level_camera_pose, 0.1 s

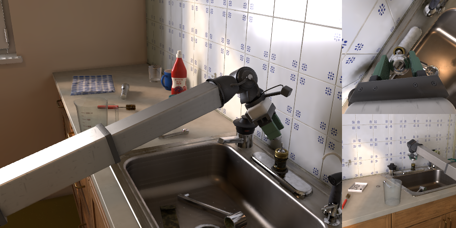R 314 455 1022, 56 80 -24, -40 1 -92, 47. Camera 603, 0 36 93, 100 0 0
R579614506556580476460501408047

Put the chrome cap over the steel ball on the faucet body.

R584616504556580476460501408039
